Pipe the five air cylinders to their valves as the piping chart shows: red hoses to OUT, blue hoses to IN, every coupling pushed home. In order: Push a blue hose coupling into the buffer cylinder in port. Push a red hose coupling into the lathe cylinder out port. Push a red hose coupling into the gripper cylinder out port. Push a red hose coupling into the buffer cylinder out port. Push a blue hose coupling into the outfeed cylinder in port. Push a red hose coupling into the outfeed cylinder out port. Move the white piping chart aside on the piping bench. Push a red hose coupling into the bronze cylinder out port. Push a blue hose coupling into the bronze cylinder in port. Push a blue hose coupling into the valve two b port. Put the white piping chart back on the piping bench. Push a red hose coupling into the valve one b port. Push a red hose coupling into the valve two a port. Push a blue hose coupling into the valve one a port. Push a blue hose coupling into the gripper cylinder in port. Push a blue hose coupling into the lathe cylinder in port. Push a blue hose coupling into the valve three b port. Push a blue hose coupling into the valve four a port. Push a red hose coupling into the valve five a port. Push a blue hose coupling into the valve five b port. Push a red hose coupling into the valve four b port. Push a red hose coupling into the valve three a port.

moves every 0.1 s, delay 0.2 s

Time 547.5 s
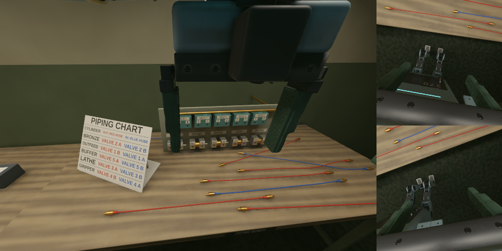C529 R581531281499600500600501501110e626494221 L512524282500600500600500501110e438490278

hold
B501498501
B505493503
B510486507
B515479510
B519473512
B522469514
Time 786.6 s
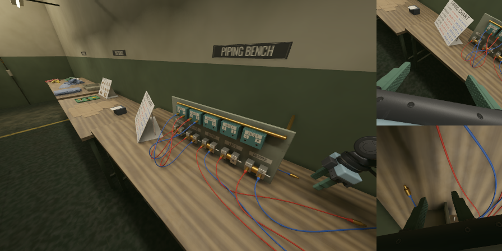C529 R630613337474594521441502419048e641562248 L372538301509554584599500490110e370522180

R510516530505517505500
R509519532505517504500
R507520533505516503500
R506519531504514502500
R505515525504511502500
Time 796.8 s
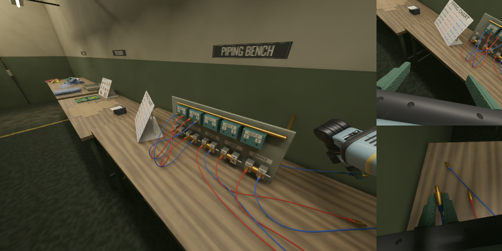C529 R663595333566571477466500406015e632556268 L372538301509554584599500490110e370522179

R509464502498485489500e510487485
R509464502499485489500e510487484
R507463502499485489500e510489482
R506463503499485489500
R507462503500485488500
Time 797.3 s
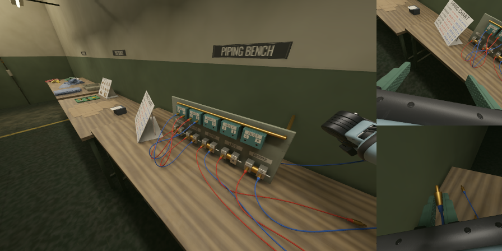C529 R668576334583555496495500400015e637550260 L372538301509554584599500490110e370522180

R507460502502485488500
R505459502502485489500
R504459502502485489500
R504458502503486488500
R504457502504486488500
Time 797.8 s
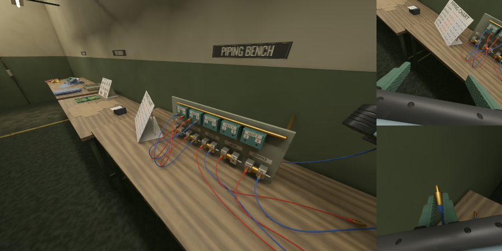C529 R671554336591536522523500403015e642547249 L372538301509554584599500490110e370522180

R503454502505485489500
R502453501506485489500
R501452501506486489500
R500450500506486489500
R500449500507486489500
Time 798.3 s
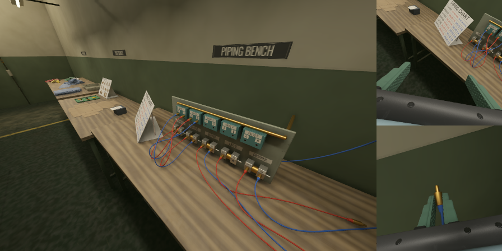C529 R672529336587513548549500413015e645546238 L372538301509554584599500490110e370522180

R499448500508486490500
R499448499509486490500
R499448498509486491500
R499451498509487492500
R498456499508489493500
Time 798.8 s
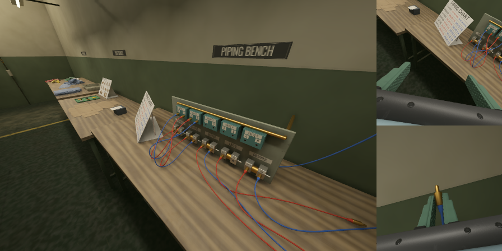C529 R672501336571489569570500428015e646545232 L372538301509554584599500490110e370522180

R498460499507493494500
R498462499506497495500e498492509
R498463498505500496500e497488511 Le500498500
R497463498505501496500
R498468498504500496500
